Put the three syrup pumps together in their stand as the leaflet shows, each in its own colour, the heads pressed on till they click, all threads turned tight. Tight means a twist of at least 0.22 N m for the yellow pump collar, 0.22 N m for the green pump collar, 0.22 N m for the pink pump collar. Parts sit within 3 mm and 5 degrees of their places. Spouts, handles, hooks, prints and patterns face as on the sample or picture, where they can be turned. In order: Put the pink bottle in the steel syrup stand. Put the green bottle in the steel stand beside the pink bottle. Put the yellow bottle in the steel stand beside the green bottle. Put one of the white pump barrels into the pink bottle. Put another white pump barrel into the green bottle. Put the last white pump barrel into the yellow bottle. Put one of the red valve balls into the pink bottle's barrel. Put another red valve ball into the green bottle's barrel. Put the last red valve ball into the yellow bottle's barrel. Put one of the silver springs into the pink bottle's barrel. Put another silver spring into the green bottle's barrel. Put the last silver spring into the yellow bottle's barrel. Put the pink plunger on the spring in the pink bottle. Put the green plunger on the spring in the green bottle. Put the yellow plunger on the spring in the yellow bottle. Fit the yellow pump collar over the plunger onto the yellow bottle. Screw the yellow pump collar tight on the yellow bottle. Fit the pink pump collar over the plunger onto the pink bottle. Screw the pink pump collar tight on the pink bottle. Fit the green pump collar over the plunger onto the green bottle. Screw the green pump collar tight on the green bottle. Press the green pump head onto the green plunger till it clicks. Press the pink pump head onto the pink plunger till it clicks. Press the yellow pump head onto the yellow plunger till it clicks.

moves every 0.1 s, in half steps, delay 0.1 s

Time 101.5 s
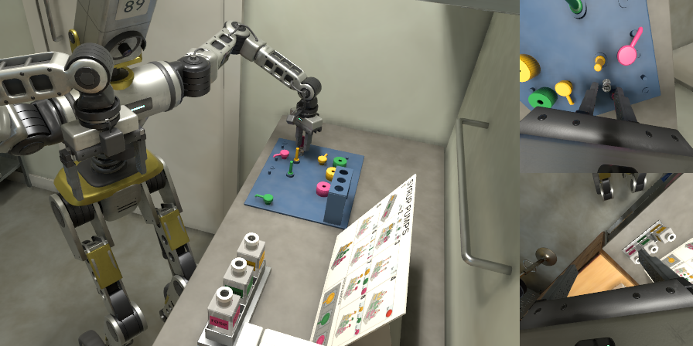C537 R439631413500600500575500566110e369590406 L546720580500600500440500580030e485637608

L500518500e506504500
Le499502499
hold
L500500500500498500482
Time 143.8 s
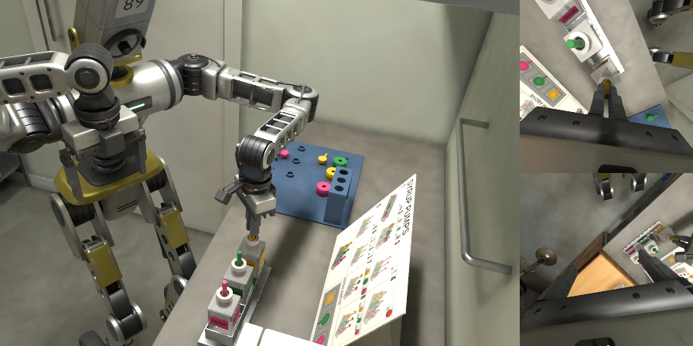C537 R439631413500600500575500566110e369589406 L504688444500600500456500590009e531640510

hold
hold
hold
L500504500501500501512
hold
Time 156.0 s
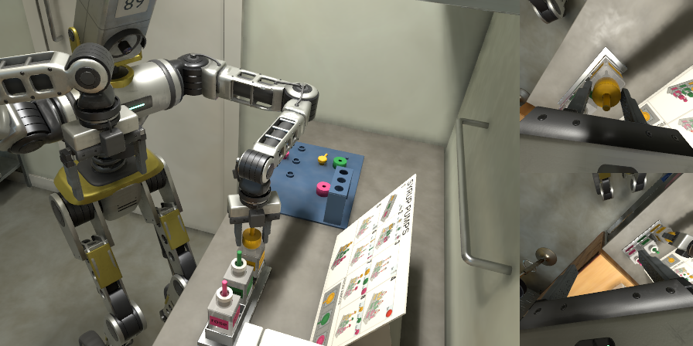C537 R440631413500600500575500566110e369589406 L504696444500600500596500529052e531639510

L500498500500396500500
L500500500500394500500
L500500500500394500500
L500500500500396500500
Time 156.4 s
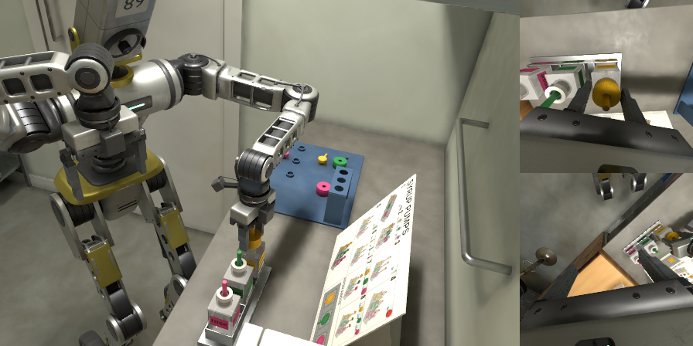C537 R439631413500600500575500566110e369589406 L504696444500600500548500588052e531640511

L500500500500396500500e500498500
L500500500500396500500
L500498500500396500500
L500500500500396500500
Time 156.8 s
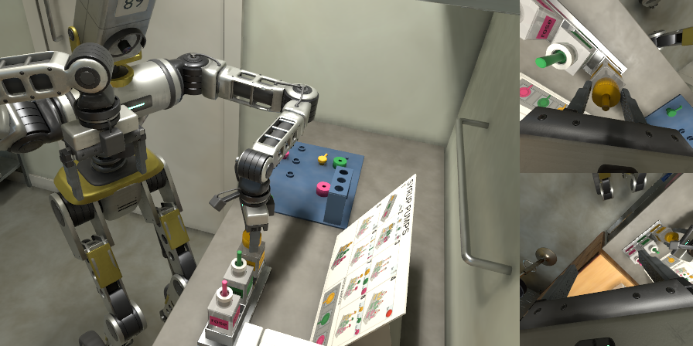C537 R439631413500600500575500566110e369589406 L504696444500600500473500596052e531640511

L500500500500394500500
L500500500500394500500
L500500500499396499500
L500500500499396499500e501494501
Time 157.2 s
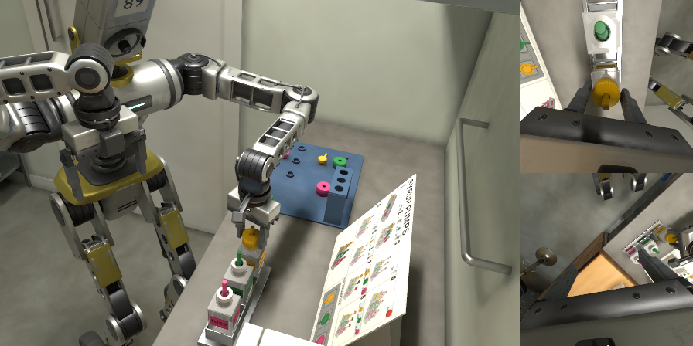C537 R439631413500600500575500566110e369589406 L504696444500600500413500549052e531641511

L500500500500396500500
L500500500500396500500
L500500500500396500500
L500500500500394500500
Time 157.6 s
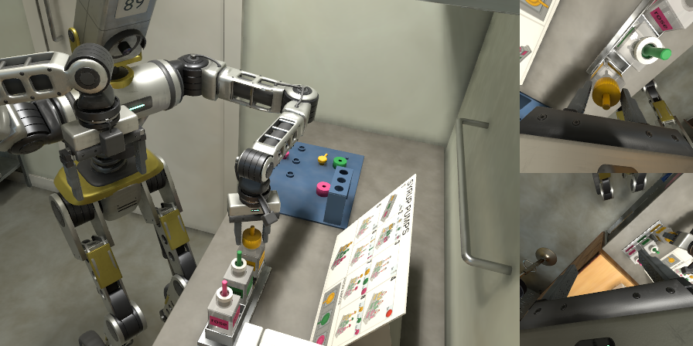C537 R439631413500600500575500566110e369590406 L504696444500600500403500474052e531641511

L500500500500394500500
L500500500500396500500
L500500500500404500500
L500500500500438500500
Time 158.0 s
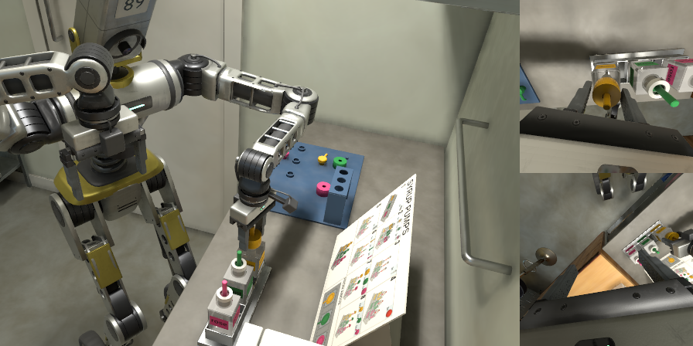C537 R439631413500600500575500566110e369590406 L504696444500600500450500414052e531642511

L500502500500484500486
L500502500500540500500
L500500500500584500500
L500500500500602500500
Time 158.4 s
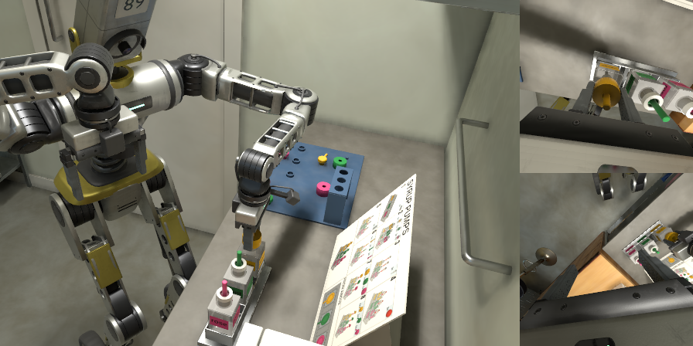C537 R439631413500600500575500566110e369590406 L504696444500600500463500407042e531642511

L500500500500606500494
L500500500500606500500
L500500500500606500500
L500500500500606500500
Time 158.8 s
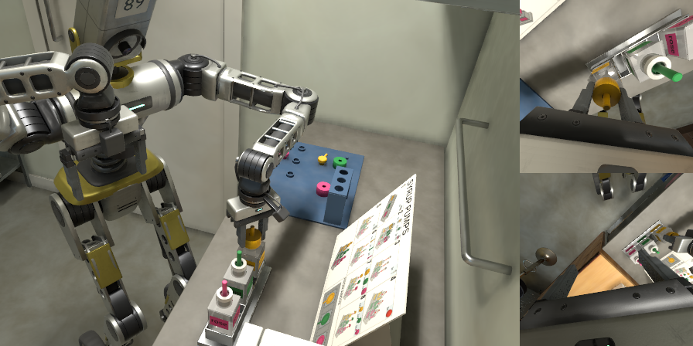C537 R439631413500600500575500566110e369590406 L504696444500600500409500459042e531642511

L500500500500606500500e501488501
L500500500500606500500
L500500500500606500500
L500500500500606500500
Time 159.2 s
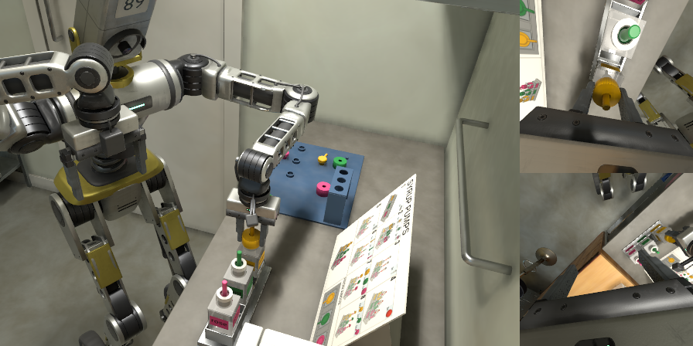C537 R439631413500600500575500566110e369589406 L504696444500600500407500536042e531640511

L500500500500606500500
L500500500500604500500
L500500500500604500500
L500500500500606500500
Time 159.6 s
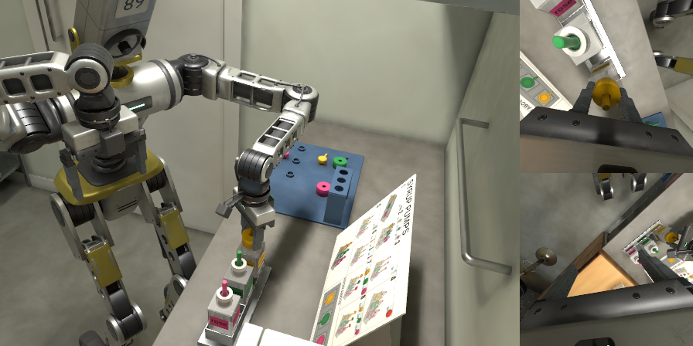C537 R439631413500600500575500566110e369589406 L504696444500600500459500591042e531640511

L500500500500606500500
L500500500500606500500
L500500500500606500500
L500500500500606500500
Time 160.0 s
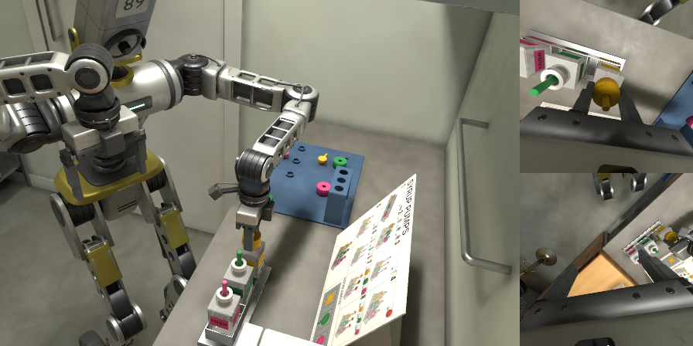C537 R439631413500600500575500566110e369589406 L504696444500600500536500593042e531640511

L500500500500606500500
L500500500500606500500
L500500500500606500500
L500500500500606500500e501488501
